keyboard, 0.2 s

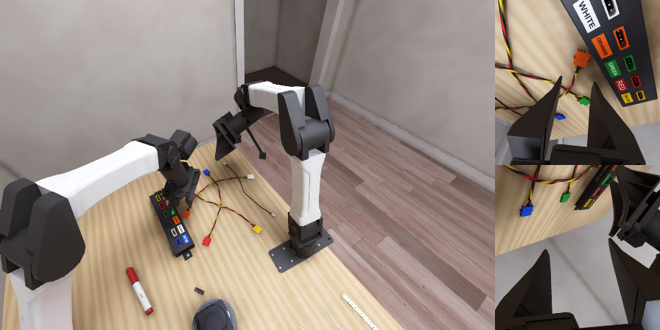R -92 512 514, -80 53 -29, -2 -50 -87, 75. L -200 586 365, 3 98 22, -99 -1 15, 38. Camera 1444, 0 74 67, 100 0 0

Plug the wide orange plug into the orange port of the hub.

R> a5 i2 q3 j2 L> f2 e3 j1
